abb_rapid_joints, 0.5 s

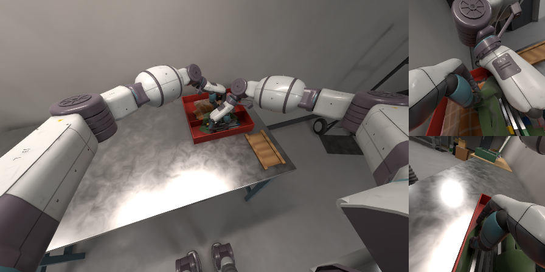R joints 79 52 -82 88 114 -65 -64, 617 -215 32, -22 2 -98, 0 100 2, 27, tips 21 25 153, 22 91 155, 9 55 93. L joints 91 6 -90 59 112 -47 -43, 749 -257 89, -13 -15 -98, -14 98 -13, 0, tips 20 -48 151, 25 -66 153, 8 -56 79. Torso joints 512. Base. Head -14 54. Camera 164 -18 673, 56 -14 -81, -25 -97 0
T_ROB_R: MoveAbsJ [79.4,51.9,-81.9,88.4,113.7,-64.5,-63.5], vmax, fine, tool0;
T_ROB_R: g_MoveTo 27.1;
T_ROB_R: Set_thumb [21.0,25.2,153.0];
T_ROB_R: Set_index [21.8,90.8,154.7];
T_ROB_R: Set_middle [8.5,54.6,92.6];
T_ROB_L: MoveAbsJ [90.9,5.8,-90.0,59.0,112.1,-46.7,-42.8], vmax, fine, tool0;
T_ROB_L: g_MoveTo 0.0;
T_ROB_L: Set_thumb [19.9,-47.9,151.5];
T_ROB_L: Set_index [25.3,-66.3,153.3];
T_ROB_L: Set_middle [8.5,-55.8,78.7];
Set_torso [511.9];
Set_base [0.0,0.0,0.0];
Set_head [-14.3,54.5];

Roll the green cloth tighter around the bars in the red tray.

T_ROB_R: MoveAbsJ [80.1,52.0,-83.2,88.7,114.1,-62.8,-62.5], vmax, fine, tool0;
T_ROB_R: g_MoveTo 45.4;
T_ROB_R: Set_thumb [20.9,13.7,153.0];
T_ROB_R: Set_index [21.1,102.7,154.8];
T_ROB_R: Set_middle [8.5,54.5,92.6];
T_ROB_L: MoveAbsJ [90.8,5.8,-90.0,58.9,112.2,-46.7,-43.0], vmax, fine, tool0;
T_ROB_L: Set_thumb [24.8,-75.5,139.8];
T_ROB_L: Set_index [30.0,-40.7,141.0];
Set_base [0.0,0.1,0.0];
Set_head [-14.2,54.5];
